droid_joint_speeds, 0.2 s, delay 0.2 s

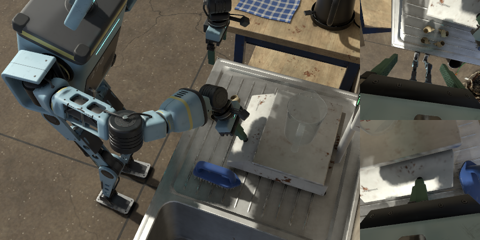R joints 114 18 -106 80 -112 63 -109, 644 -75 82, 51 1 -86, 1 -100 -1, 0. L joints 134 30 -100 95 -68 91 -117, 481 132 243, 0 0 -100, 0 -100 0, 110. Torso joints 465. Camera 811 -888 1397, -25 51 -83, 93 37 -5

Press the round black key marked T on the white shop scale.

[-0.03, -0.02, 0.00, -0.05, -0.01, -0.02, -0.02, 1.00, 0.00, 0.00, 0.00, 0.00, 0.00, 0.00, 0.00, 0.00, 0.000]
